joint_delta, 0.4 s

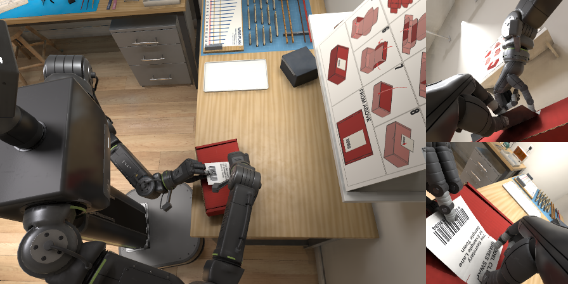R joints 64 33 -85 99 84 -50 -29, 446 -4 882, 0 0 -100, 3 100 0, 24, tips 13 14 104, 13 64 105, 6 36 63, -8 34 55, -18 33 50. L joints -17 7 -55 106 -108 -63 105, 361 -6 897, 88 0 -47, -46 -23 -86, 0, tips 13 -31 105, 15 -42 105, 6 -38 53, -9 -36 47, -18 -35 42. Torso joints 759. Base. Camera 409 -300 1723, -2 44 -90, 98 -16 -10

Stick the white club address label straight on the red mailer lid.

R494499497493499505494497t500502500i500501501m500500500r500500500l500500500 L500500500502501501498513t500512500i498487500m500501505r500501503l500501503 B500500500
